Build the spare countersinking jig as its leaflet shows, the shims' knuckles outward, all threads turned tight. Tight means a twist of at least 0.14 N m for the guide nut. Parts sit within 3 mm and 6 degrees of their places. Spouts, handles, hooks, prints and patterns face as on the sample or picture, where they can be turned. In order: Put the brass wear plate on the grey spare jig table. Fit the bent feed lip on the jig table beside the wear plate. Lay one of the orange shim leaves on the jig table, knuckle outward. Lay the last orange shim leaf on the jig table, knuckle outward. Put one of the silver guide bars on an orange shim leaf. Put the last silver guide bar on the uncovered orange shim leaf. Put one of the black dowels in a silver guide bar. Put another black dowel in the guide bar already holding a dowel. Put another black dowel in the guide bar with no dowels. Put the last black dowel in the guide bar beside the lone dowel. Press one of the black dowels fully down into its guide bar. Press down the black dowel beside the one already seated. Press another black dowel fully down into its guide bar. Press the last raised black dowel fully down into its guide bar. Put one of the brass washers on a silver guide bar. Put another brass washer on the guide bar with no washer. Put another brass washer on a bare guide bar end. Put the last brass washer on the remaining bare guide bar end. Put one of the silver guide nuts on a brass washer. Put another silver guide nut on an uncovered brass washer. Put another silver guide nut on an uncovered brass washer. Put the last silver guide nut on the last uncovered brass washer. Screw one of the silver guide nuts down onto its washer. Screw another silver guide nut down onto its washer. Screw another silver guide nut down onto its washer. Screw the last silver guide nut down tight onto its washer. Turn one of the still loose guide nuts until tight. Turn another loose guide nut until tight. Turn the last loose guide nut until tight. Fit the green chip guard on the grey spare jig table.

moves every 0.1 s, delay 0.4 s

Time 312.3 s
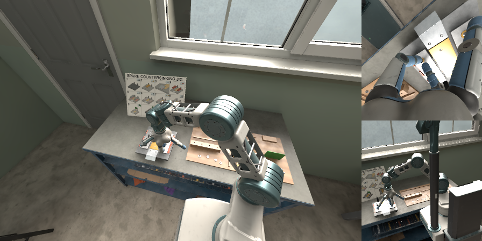C548 R475665351500600501507499600007t500487658i622500640m500513658r381500643e528566314

R506483499
R519480496
R533482493
R546487491
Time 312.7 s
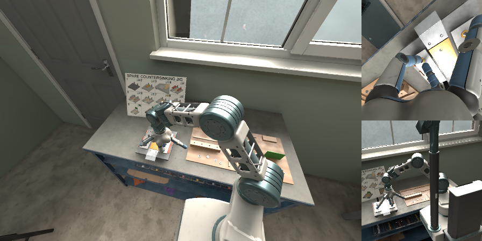C548 R475665351500600500507499600008t500487658i624500639m500514658r376500638e528566314

R553493490
R555498489
R556500489499499499500
R556500489
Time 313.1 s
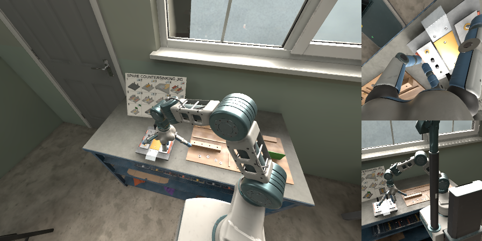C548 R483658349500600501507499600008t500487658i624500639m500514658r376500638e536561311

R555500489
R555500489
R556500489499499500500
R556500489
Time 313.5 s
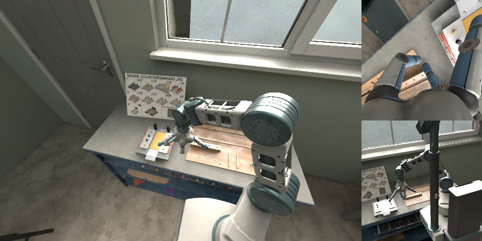C548 R509656345500600501506499600008t500487658i624500639m500514658r376500638e556554300

R556500489
R556500489500500499500
R555500489
R555501490
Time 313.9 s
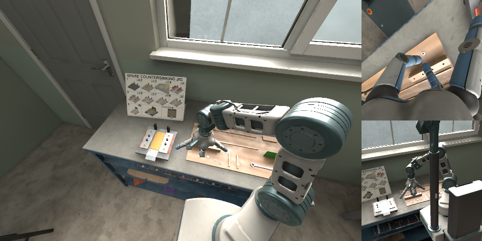C548 R532656340500600500505500600008t500487658i624500639m500514658r376500638e570551290

R554501490
R550503490
R542505491500499499500
R529508495
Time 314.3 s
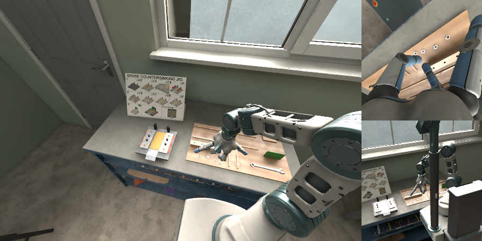C548 R553656336500600500504500600008t500487658i624500639m500514658r376500638e578549282

R517509497
R507507499
R502503500
R500500500
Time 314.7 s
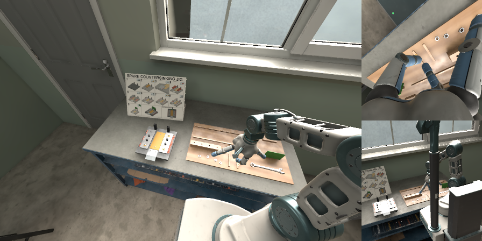C548 R576658331500600500503500600008t500487658i624500639m500514658r376500638e585549275

hold
hold
hold
hold
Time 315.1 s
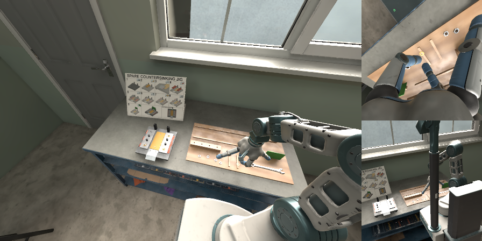C548 R579660331500600500503500600008t500487658i624500639m500514658r376500638e585549275

R500507500
R500514500
R500518501e500506512
R500519500
R500518499500500501500
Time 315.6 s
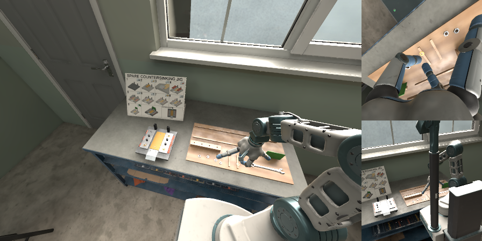C548 R579660331501600500503500600008t500487658i624500639m500514658r376500638e585549275

R500516500
R500511501
R500507500
hold
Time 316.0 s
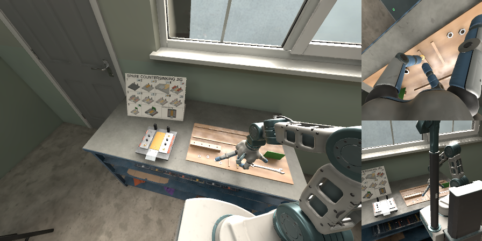C547 R579668331500600500503500600008t500487658i624500639m500514658r376500638e585551281

hold
Rt500505500m500495500
R500501500
Rt500505500m500495500
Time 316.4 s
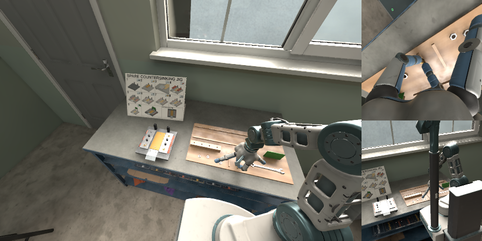C548 R579673331500600500503500600008t500487658i624500639m500513657r376500638e584553284

Rt500505500m500495500
Rt500504498m500495497r501500501
Rt500508496i497500503m500489494r504500503
Rt500510494i493500506m500484491r507500506
Ri493500506
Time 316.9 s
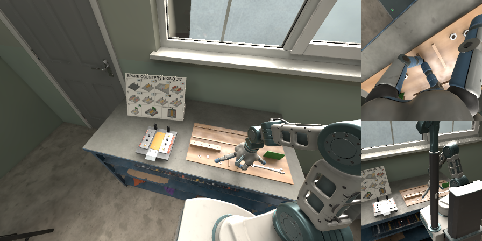C548 R579673331500600500503500600000t500491658i624500639m500509658r376500638e584553284

Ri493500506r507500505
Ri493500505r507500505
Ri493500505r507500505
R500500499i493500505r507500505
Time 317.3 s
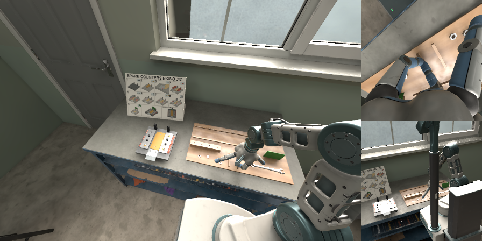C548 R579673331500600500503500600000t500493657i621500641m500508657r379500641e584553284

R498493500i493500505r507500505
R494485502i493500504r507500504
R481483508500498500500i497500502r507500504
R467485513500497500500r507500504
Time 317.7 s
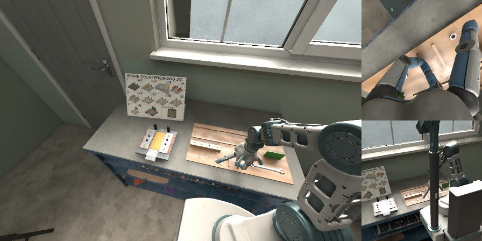C548 R579673331500600500503500600000t500493657i613500647m500508657r387500647e584553284

R456488518499496500500i498500501r507500504
R450489520499495500500i499500500r506500503
R448490521500495500500
R448490522500495500500i498500501
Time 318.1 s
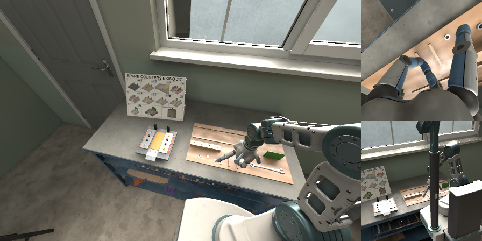C547 R575668332500600500502500600000t500493657i605500652m500508658r395500652e583551282

R448490521500494500500i496500502
R448491521500494500500i495500502
R448491521500494500500
R448490521501494501500i497500501
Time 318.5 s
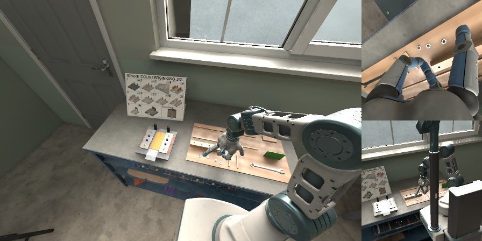C548 R555663340500600500496500600000t500493657i604500653m500508658r402500656e576552289

R448490521501494501500i497500501
R448491521500494500500e470511522
R447491521500493500500e467512523
R447491521500493500500e467514522
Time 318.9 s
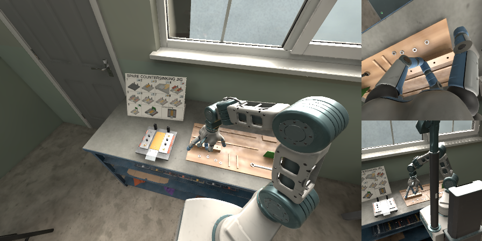C548 R533659349501600499487501599000t500493657i600500655m500508658r403500656e565554299

R448490521501494500500e466514521
R449491521501494501500e465513521
R448492521501494501500
R447493521500494500500
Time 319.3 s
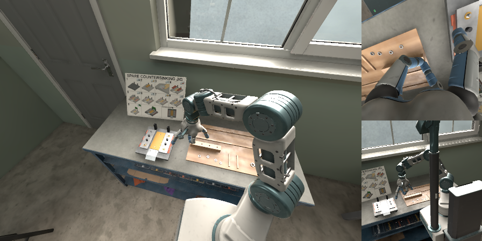C548 R510654358500600499478501598000t500493657i597500655m500508658r403500656e552557309

R447495521500494500500
R447499521501494501500
R448505521501495501500
R451511520501495500500
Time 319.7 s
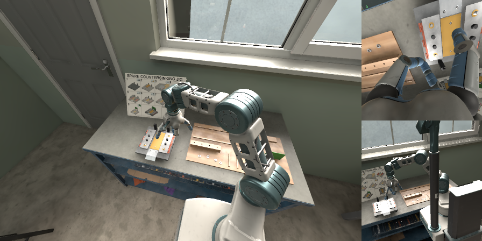C548 R488650367500600500469500595000t500493657i597500656m500508658r403500656e536563318

R460520516501496500500
R471527511501497500500
R486525507501498501500
R495520503
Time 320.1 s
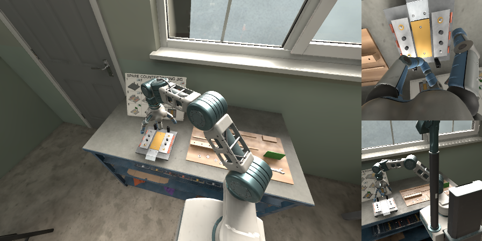C548 R466650376500600499462501592000t500493657i597500656m500508658r403500656e517573328

R500511501
R500504500500499500500
R500500500
hold
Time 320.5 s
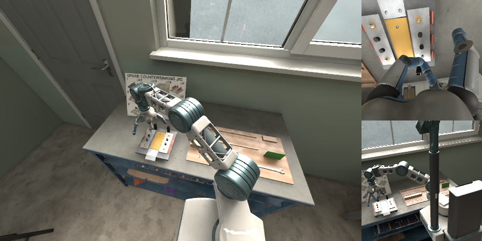C548 R453660381500600500457501590000t500493657i597500656m500508658r403500656e505583333

hold
hold
hold
R501501500
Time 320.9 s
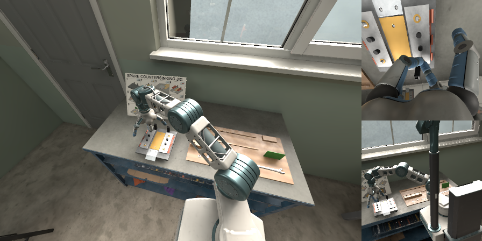C548 R452662381500600500456501590000t500493657i597500656m500508658r403500656e504584333

R501503500
R500505499
R500505499
R500505500
R500504500
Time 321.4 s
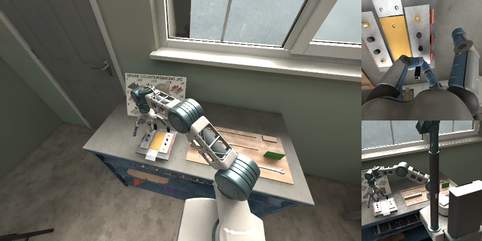C548 R453663381500600500456500590000t500493657i597500656m500508658r403500656e504584333

R500502500
hold
hold
Rt500508495i503500499m500487492r497500499
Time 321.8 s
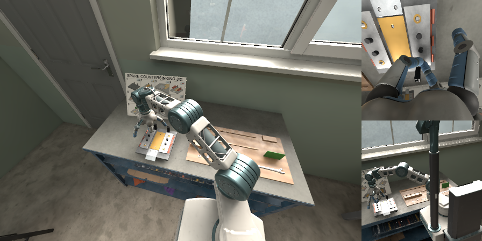C548 R452665381500600500456500590000t500493657i597500656m500508658r403500656e504585333

Rt500502498i511500495m500494496r487500493
Rt500496500i520500488m500503499r482500489
Rt500494500i519500488m500506500r483500489
Ri516500488r486500490
Ri511500491r488500491
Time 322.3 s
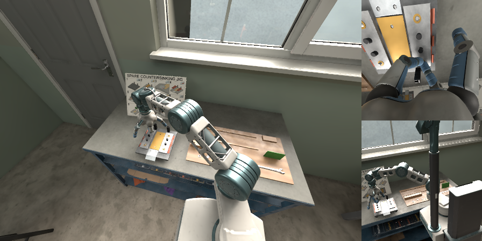C548 R452665381500600500456500590000t500493657i598500655m500508658r401500655e504585333

hold
hold
hold
hold
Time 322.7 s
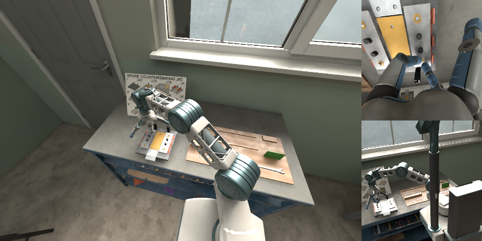C548 R452665381500600500456500590006t500487657i619500642m500512657r382500643e504585333

R502491499e504499499
R506483498
R518479492
R531482486
R542487481
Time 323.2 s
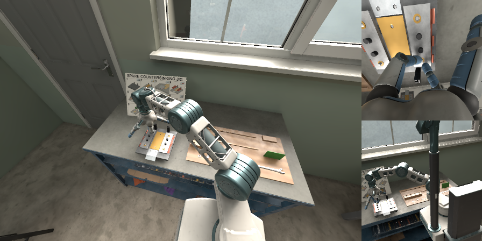C548 R452665381500600500456500590007t500487657i624500638m500513657r376500638e504585333

R549493477
R552498476
R553499476499499500500
R553499476
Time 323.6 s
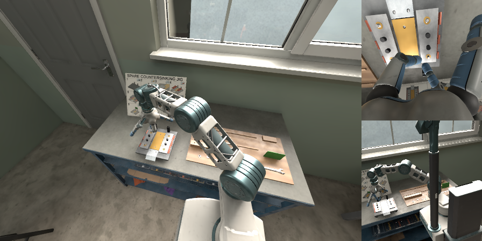C548 R460658378500600500456500590007t500487657i624500638m500513657r376500638e512578330

R552500476
R552500476e541484475
R552500476500499499500e539488474
R552500476e537487473
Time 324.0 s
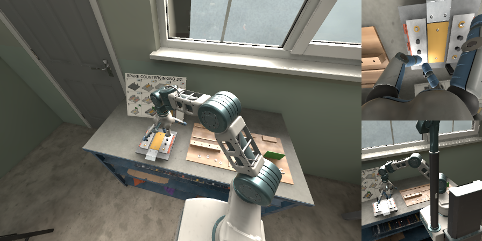C548 R484656367500600500455500589007t500487657i624500638m500513657r376500638e535565319

R552500476499499500500
R551500477
R552500477
R552500476
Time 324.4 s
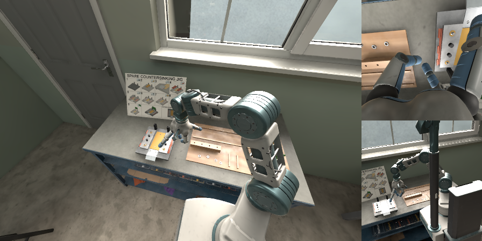C548 R503656358500600501455499589007t500487657i624500638m500513657r376500638e548560310

R551500476
R546502479499499499500
R539505482
R527508488
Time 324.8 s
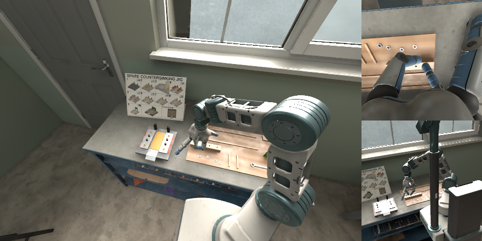C548 R528656347499600500454499589007t500487657i624500638m500513657r376500638e567553295

R517510493
R507507497
hold
R500500500
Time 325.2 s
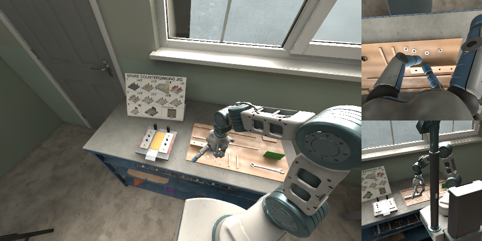C548 R545657339500600500453500588007t500487657i624500638m500513657r376500638e574551288

hold
hold
hold
hold
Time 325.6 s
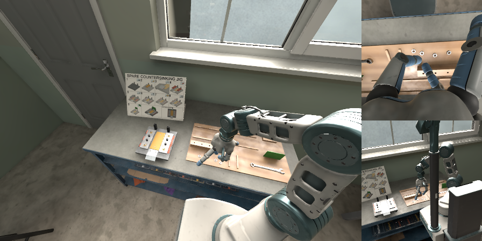C548 R549660337500600500453500588007t500487657i624500638m500513657r376500638e575551286

R500507500
R500515501
R500520500
R500521500
R500520500
R500517500
R500512500
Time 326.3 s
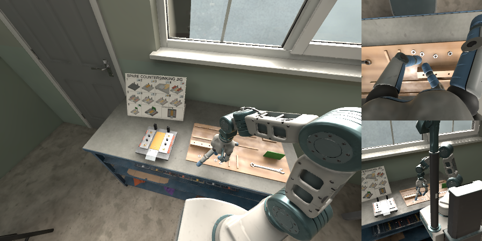C548 R549663337500600500453501588007t500487657i624500638m500513657r376500638e574551289

R500508500
hold
R500501500
hold
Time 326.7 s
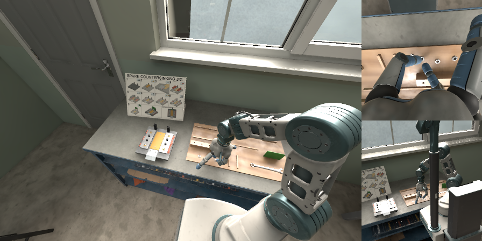C548 R549672337500600499453501588007t500487657i624500638m500513657r376500638e572554294

hold
Rt500504500m500495500
hold
Rt500504500m500495500
Rt500505500m500495500
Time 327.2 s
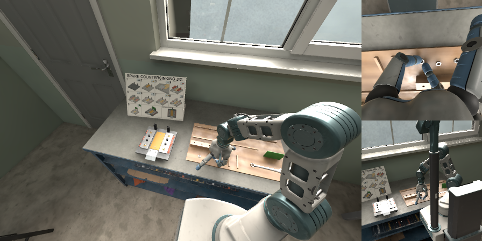C548 R549674337500600500453500588007t500487657i624500638m500513657r376500638e571554295

Rt500504498m500493496
Rt500512493i496500504m500480488r503500502
Rt500520487i493500506m500469478r506500505
Rt500522486m500468476r507500506
Rt500521486i493500505r507500505
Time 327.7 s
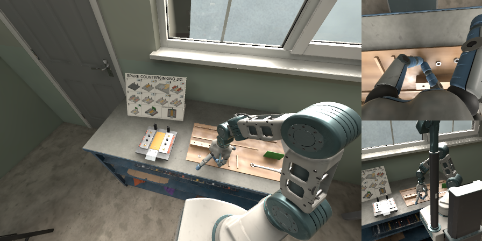C548 R549674337500600500453500588000t500492658i624500638m500509658r376500638e571554295

Ri493500505r507500505
Ri493500505r507500505
Ri493500505r507500505
Ri493500505r507500505
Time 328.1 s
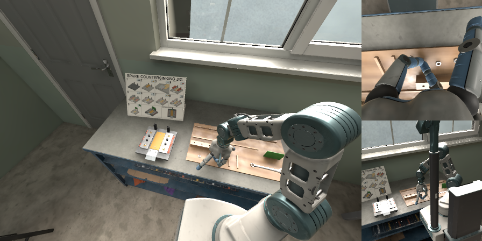C548 R549674337500600500453500588000t500493656i619500643m500506657r381500642e571554295

R500496500i493500504r507500504
R499489500i493500504r507500504
R492482502i494500504r508500504
R481478504i493500503r508500504
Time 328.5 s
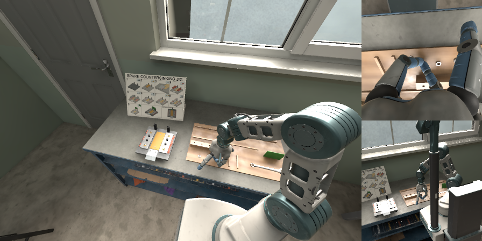C548 R549674337500600500453500588000t500493656i610500649m500506657r390500649e571554295

R468480506i495500502
R456484508i499500500
R449490510500499500500i498500501
R446494510e474509515
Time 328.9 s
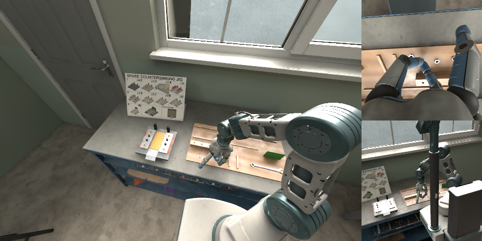C548 R548669338500600500453500588000t500493656i603500653m500507657r397500653e572553293

R446495510e472510517
R447495509
R447496511
R447496511500499501500
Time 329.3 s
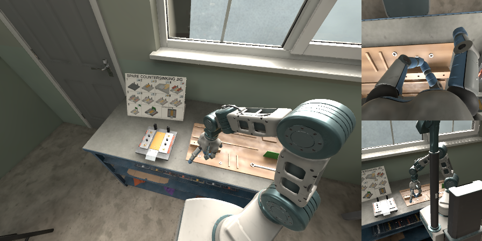C548 R528662341500600500452500588000t500493656i599500655m500507657r402500656e562554297

R447496510
R447496510
R450498509
R457500508
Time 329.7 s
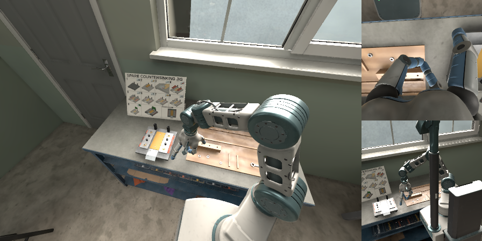C548 R508660345501600499452501588000t500493656i597500656m500507657r402500656e553556303

R467504506
R478508504
R488507502
R496503501
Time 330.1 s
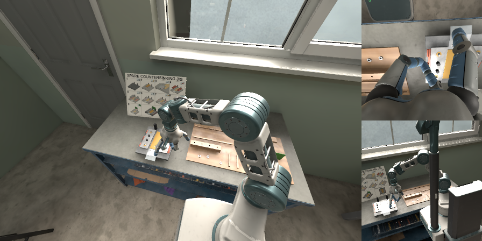C548 R486658349500600499452501588000t500493656i597500656m500506657r402500656e538561311

hold
R501500500
hold
hold
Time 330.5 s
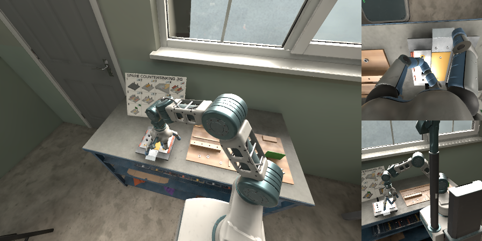C548 R475661351500600499452501588000t500493656i597500656m500506657r402500656e529565314

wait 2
R500501500
R500503500
R500504500
R500505500
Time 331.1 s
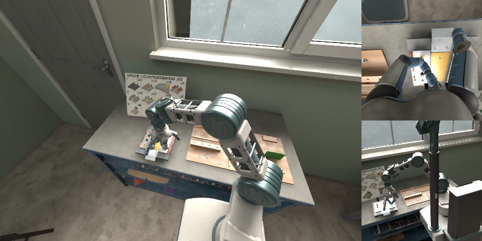C548 R475661351500600500452500588000t500493656i597500656m500506657r402500656e529565314

R500506500
R500505500
hold
R500501500
